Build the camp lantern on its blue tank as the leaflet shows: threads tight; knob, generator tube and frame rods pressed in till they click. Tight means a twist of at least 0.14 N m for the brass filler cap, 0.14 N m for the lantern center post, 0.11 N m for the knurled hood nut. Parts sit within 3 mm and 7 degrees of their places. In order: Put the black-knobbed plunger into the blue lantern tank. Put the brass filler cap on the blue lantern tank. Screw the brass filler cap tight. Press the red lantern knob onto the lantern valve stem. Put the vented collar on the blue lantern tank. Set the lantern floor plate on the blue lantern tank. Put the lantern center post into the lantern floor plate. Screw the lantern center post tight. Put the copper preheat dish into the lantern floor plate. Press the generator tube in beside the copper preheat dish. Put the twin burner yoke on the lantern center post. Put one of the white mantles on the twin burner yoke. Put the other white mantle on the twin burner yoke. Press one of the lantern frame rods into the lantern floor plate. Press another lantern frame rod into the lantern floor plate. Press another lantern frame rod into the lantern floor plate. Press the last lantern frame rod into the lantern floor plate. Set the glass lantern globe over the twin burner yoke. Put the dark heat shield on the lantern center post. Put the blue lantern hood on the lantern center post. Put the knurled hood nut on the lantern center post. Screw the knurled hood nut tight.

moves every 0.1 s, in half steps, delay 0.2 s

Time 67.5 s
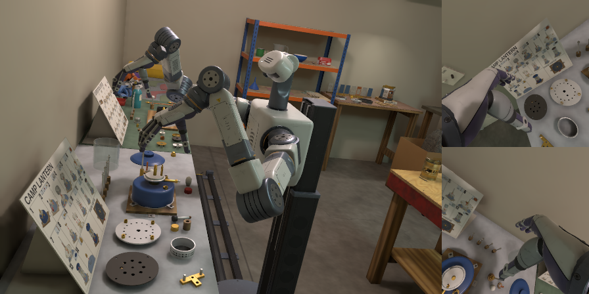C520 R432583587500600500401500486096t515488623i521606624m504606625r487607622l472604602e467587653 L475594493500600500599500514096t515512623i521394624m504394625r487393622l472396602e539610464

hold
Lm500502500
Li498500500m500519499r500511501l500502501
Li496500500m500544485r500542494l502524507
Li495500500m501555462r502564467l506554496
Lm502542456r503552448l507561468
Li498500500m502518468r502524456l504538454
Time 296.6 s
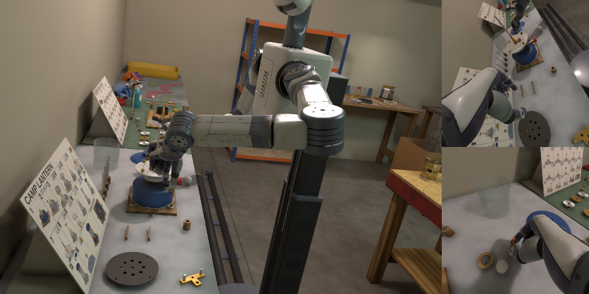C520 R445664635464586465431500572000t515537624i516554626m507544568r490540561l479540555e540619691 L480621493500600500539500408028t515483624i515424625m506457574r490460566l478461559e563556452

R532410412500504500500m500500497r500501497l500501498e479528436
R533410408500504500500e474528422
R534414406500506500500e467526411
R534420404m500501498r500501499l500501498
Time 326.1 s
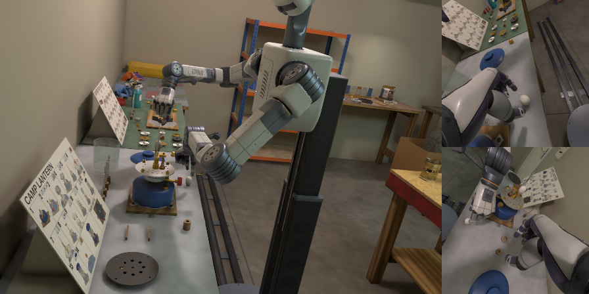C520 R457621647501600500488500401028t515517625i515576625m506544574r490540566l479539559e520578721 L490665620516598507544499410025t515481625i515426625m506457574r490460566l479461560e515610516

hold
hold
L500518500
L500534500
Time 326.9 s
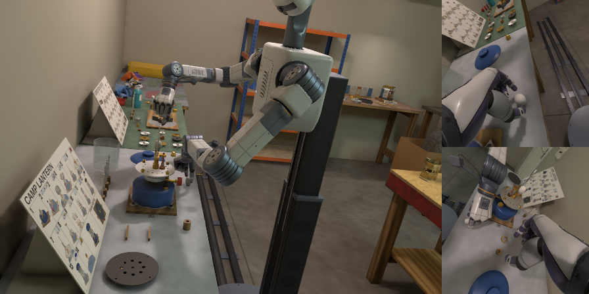C520 R457621646501600500488500401028t515517625i515576625m506544574r490540566l479539559e520578720 L490673621516599507544500410025t515481625i515426625m506457574r490460566l479461560e517612518

hold
hold
Lt500493500i500504501
hold
Li500504500
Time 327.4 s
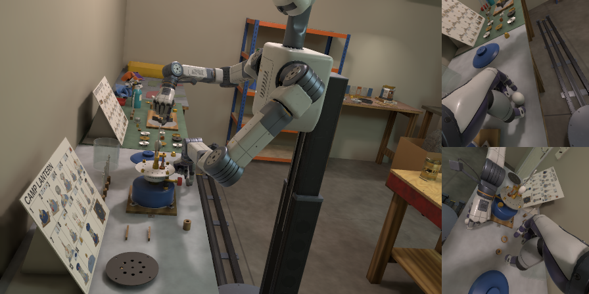C520 R457621646501600500488500401028t515517625i515576625m506544574r490540566l479539559e520578720 L490675621515599507544500410023t515480625i515426625m506457574r490460566l479461560e518613518

Lt500495500i500507500
Lt500495500i500507500
Lt500495500
Lt500499499
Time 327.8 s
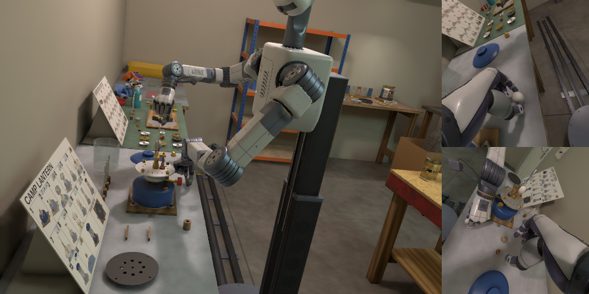C520 R457621646501600500488500401028t515517625i515576625m506544574r490540566l479539559e520578720 L490675621515599507544500410012t515472625i515433626m506457574r490460566l479461560e518613518

Lt500495498i500506498m500500499r500500499l500500499
Lt500494498i501508498m500500497r500500497l500500497
Lt500493499
L500486500m500500497r500500497
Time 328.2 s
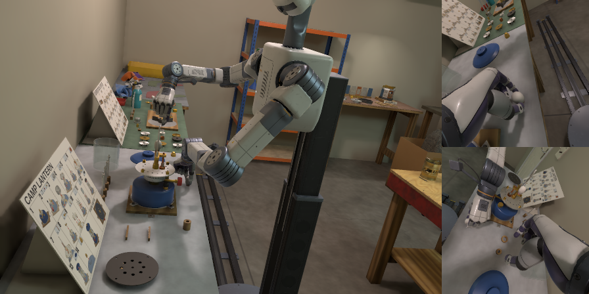C520 R457621646501600500488500401028t515517625i515576625m506544574r490540566l479539559e520578720 L490675621515599507544500410011t515472624i515435626m506457573r490460565l479461559e518613518

L500460500500498500500m500500497r500500497l501499498
L500428500500496500500m500500497l501499498
L500398500500492500500
L498376499500490500500m500500497r500499498l500499498e473472487
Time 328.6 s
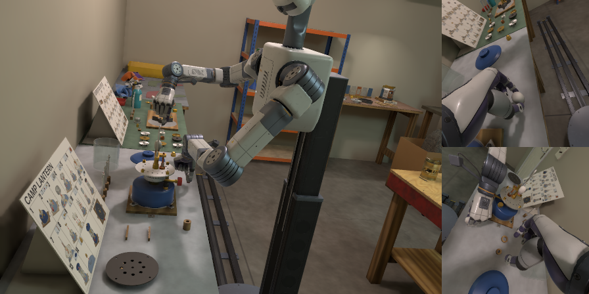C520 R457621646501600500488500401028t515517625i515576625m506544574r490540566l479539559e520578720 L490667621515599508545500411011t515472625i515435626m506456569r490460561l479460556e517611516

L500368500498488499500e466468493
L500366500498486499500e463466502
L501362503501486498500e461466510
L500364500501486498500e456460517
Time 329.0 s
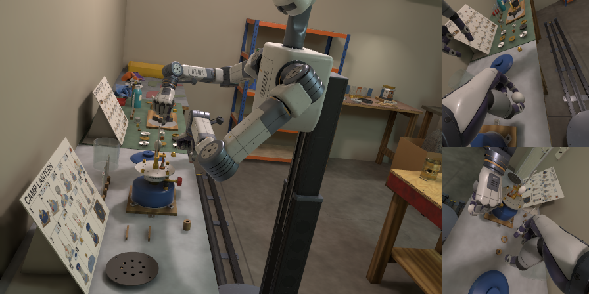C520 R457621646501600500488500401028t515517625i515576625m506544574r490540566l479539559e520578721 L490640621514599509553500415011t515472625i515435626m507456566r490459560l479459554e511606515

L500366500498486499500
R500500500 L500362500498486499500
L502364501500486500500
L498362499500486500500
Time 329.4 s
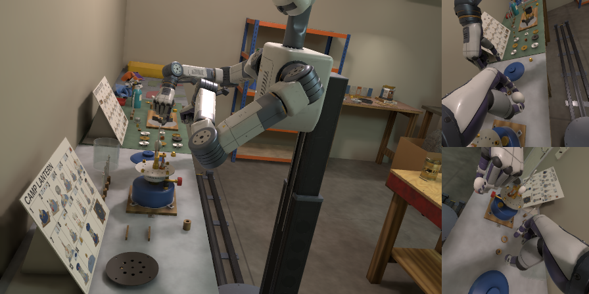C520 R457621646501600500488500401028t515517625i515576625m506544574r490540566l479539559e520578720 L490612620513599510561500421011t515472625i515435626m507456566r490459560l479459554e501597519

L496368494498484499500e444412530
L487376477498484499500e446390497
L471388448500482500500e460380451
L455414420501482498500e483390412
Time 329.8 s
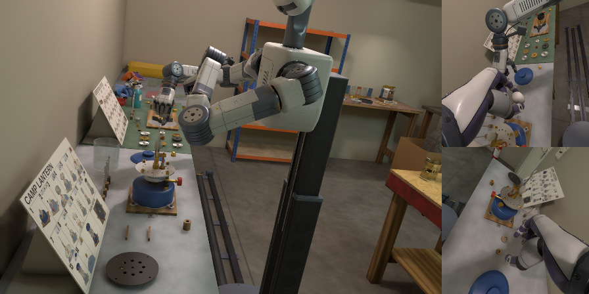C520 R457621646501600500488500401028t515517625i515576625m506544574r490540566l479539559e520578721 L489585619512599512570500429011t515472625i515435626m507456566r490459560l479459554e490579524

L442446396501482498500e511432392
L437474386501484498500
L432492382500486500500
L433508385500486500500
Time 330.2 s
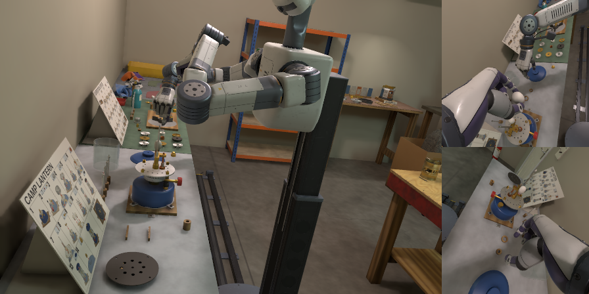C520 R457621646501600500488500401028t515517625i515576625m506544574r490540566l479539559e520578721 L478572599511598514579500438011t515472625i515435626m507456566r490459560l479459554e491564504

L433522385498484499500e556530420
L443550401498482499500e558542435
L455584422500480500500e562554447
L471612448500482500500
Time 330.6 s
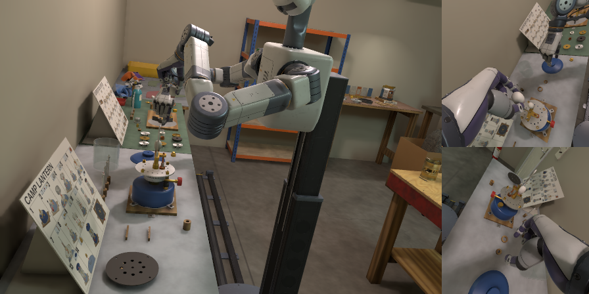C520 R457621646501600500488500401028t515517625i515576625m506544574r490540566l479539559e520578721 L464576576510598515585500447011t515472625i515435626m507456566r490459560l479459554e502570487

L487626477499484502500
L496632494497484501500
L500628500499486502500
L502608501500490500500
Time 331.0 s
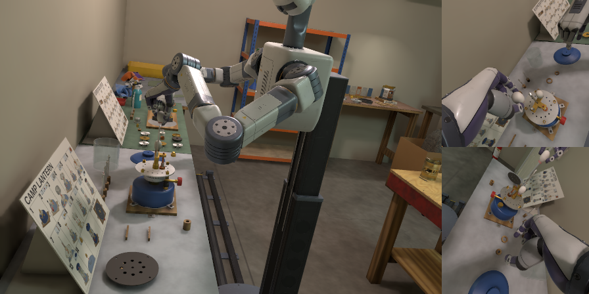C520 R457621646501600500488500401028t515517625i515576625m506544574r490540566l479539559e520578721 L460601569508598516591499458011t515472625i515435626m507456566r490459560l479459554e514583482

L502582501500494500500t501493498r500499499
L502548501
L500520500
hold
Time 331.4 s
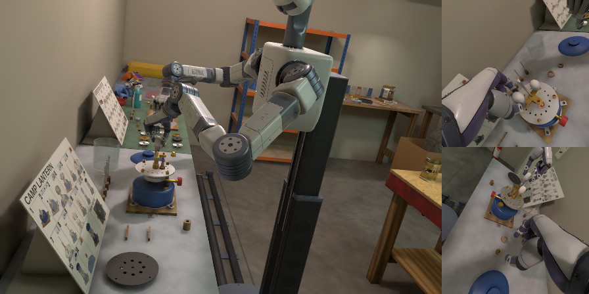C520 R457621646501600500488500401028t515517625i515576625m506544574r490540566l479539559e520578721 L460619569507598516593500463011t515471625i515435626m507456566r490458559l479459554e520591482

hold
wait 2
L502502501501500504500
L504506499501500509500
L504514499
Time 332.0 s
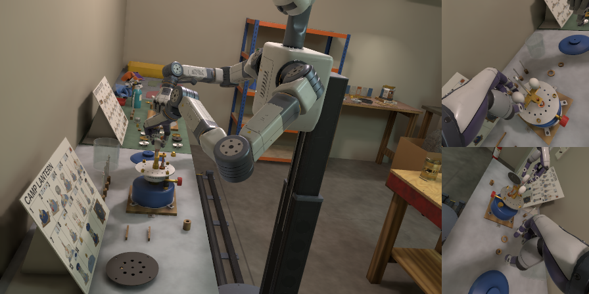C520 R457621646501600500488500401028t515517625i515576625m506544574r490540566l479539559e520578721 L460620569506599516593500463011t515471624i515435626m507456566r490458559l479459554e521592482

L501518498501500504500
L498524499
L498528499
L500520500
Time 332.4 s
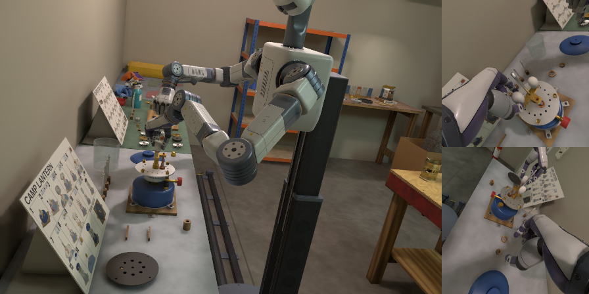C520 R457621646501600500488500401028t515517625i515576625m506544574r490540566l479539559e520578720 L461623569502599517593504463011t515471624i515435626m507456566r490458559l479459554e524594481

hold
hold
hold
Lt501497499i500503499
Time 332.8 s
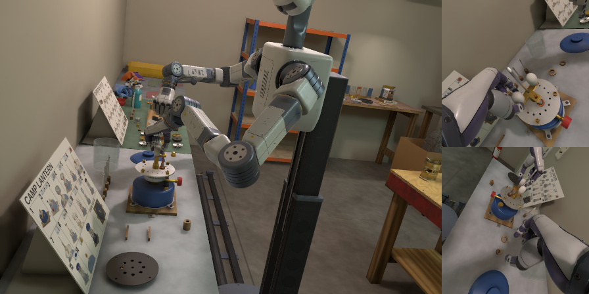C520 R457621646501600500488500401028t515517625i515576625m506544574r490540566l479539559e520578721 L461626569502599517593504463011t515471624i515435626m507456566r490458559l479459554e525595481

Lt501500500i500501500
Lt500502500i500498500
Lt499504500i500496500
Lt499507500i500492500m500500502r500500502l500500501
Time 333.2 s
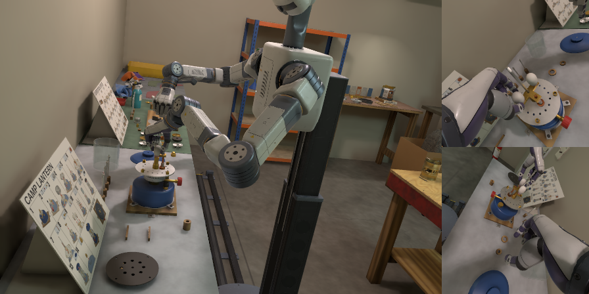C520 R457621646501600500488500401028t515517625i515576625m506544574r490540566l479539559e520578720 L461626569502599517593504463012t516472624i515434626m507456566r490458559l479459554e525595481

Li500494500m500500505
Lt500503500m500500506l500501502
Lm500500505r500500502
Li500501500m500500503l501502503
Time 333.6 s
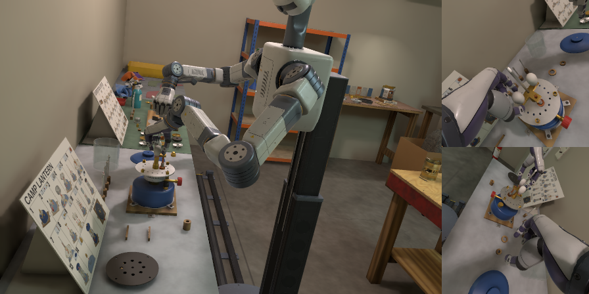C520 R457621646501600500488500401028t515517625i515576625m506544574r490540566l479539559e520578721 L461626569502599517593504463022t515479624i515427626m507457569r490458561l478459554e525595481

Lr500500502l501501504
Lm500500501r500500502l501501503
Ll500500502
Lr500500502
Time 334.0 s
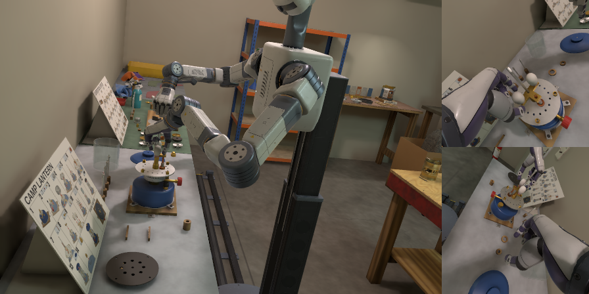C520 R457621646501600500488500401028t515517625i515576625m506544574r490540566l479539559e520578720 L461626569502599517593505463022t515479624i515428626m507457573r490458563l479461558e525595481

L500492500
L500476500r500501501
L500464500r500501501
L500464500
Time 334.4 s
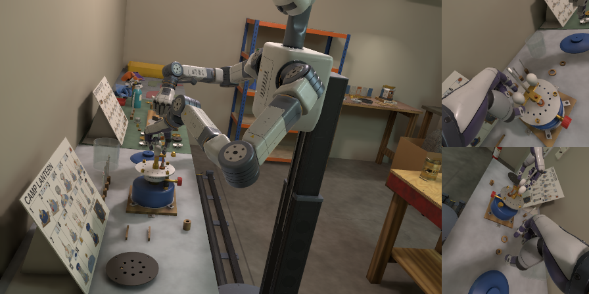C520 R457621646501600500488500401028t515517625i515576625m506544574r490540566l479539559e520578720 L461624569502599517593505463022t515479624i515428626m507457574r490459565l479461559e524594481

L502476501
L500488500e491488497
hold
hold
